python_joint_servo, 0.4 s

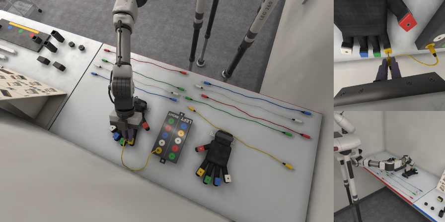R joints 60 92 -101 91 81 -39 16, 913 -94 925, 62 22 -75, -35 94 -1, 11. Torso joints 671. Base. Camera 873 119 1534, -21 -21 -95, -50 86 -7
arm.servo_j([1.040, 1.609, -1.756, 1.580, 1.413, -0.688, 0.275])
arm.gripper.move(0.011)
torso.move(0.671)
base.move(0.000, 0.000, 0.000)

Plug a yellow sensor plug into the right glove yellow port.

arm.servo_j([1.033, 1.574, -1.776, 1.566, 1.377, -0.669, 0.281])
arm.gripper.move(0.000)
